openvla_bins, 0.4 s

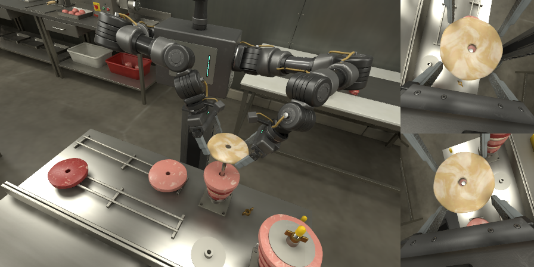R 42 23 757, 36 81 46, -41 58 -70, 107. L 145 63 730, -52 50 69, 40 -57 71, 108. Base. Camera 841, 9 -75 -66

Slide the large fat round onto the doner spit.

123 177 171 128 128 128 244 123 177 171 128 128 128 247 128 128 128
